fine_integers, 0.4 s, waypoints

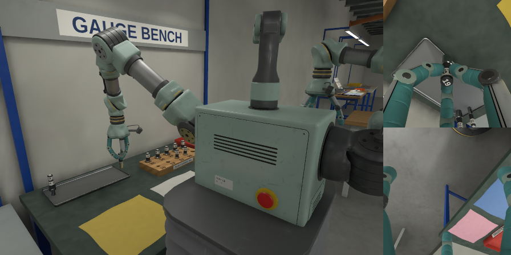R 453 -21 1181, 0 0 -100, 0 100 0, 142, tips 0 -82 147, 71 41 147, -71 41 147. L 15 632 992, 0 0 -100, -26 -96 0, 10, tips 0 12 146, 11 -7 146, -12 -8 146. Base. Camera -481 -213 1372, 73 63 -26, 65 -76 0
45300,-2074,118085,-42,-31392,26,14210,0,-8183,14668,7070,4081,14674,-7070,4080,14674,1544,63207,99196,31110,-4179,-54,1013,0,1183,14605,1101,-682,14551,-1230,-750,14607,0,0,0

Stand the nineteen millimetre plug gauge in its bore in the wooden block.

45275,-2098,118106,-42,-31383,32,14210,0,-8180,14669,7068,4079,14675,-7068,4079,14675,19768,59932,99272,31110,-4190,46,1326,0,-995,13312,-1463,812,12583,1473,926,12516,-1,-6,-2
